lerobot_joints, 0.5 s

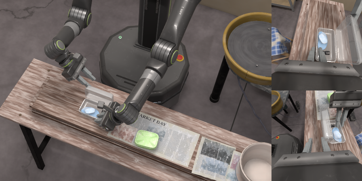R joints 28 1 87 49 -102 -68, 540 -50 135, 0 71 -71, 100 0 0, 31. L joints 55 4 31 48 -83 -85, 661 44 83, -6 -64 -76, -100 0 8, 13. Torso joints 580. Camera 1411 480 1679, -50 -18 -85, -39 92 3
{"right_j1.pos": 27.8, "right_j2.pos": 1.4, "right_j3.pos": 87.4, "right_j4.pos": 48.8, "right_j5.pos": -101.7, "right_j6.pos": -67.7, "right_grip.pos": 28, "left_j1.pos": 54.6, "left_j2.pos": 3.5, "left_j3.pos": 30.6, "left_j4.pos": 48.4, "left_j5.pos": -83.2, "left_j6.pos": -85.1, "left_grip.pos": 12, "t1.pos": 579.7}

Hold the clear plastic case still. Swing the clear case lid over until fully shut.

{"right_j1.pos": 27.8, "right_j2.pos": 1.5, "right_j3.pos": 87.3, "right_j4.pos": 48.9, "right_j5.pos": -101.7, "right_j6.pos": -67.7, "right_grip.pos": 28, "left_j1.pos": 52.8, "left_j2.pos": 5.3, "left_j3.pos": 37.6, "left_j4.pos": 48.9, "left_j5.pos": -88.0, "left_j6.pos": -82.1, "left_grip.pos": 12, "t1.pos": 579.7}
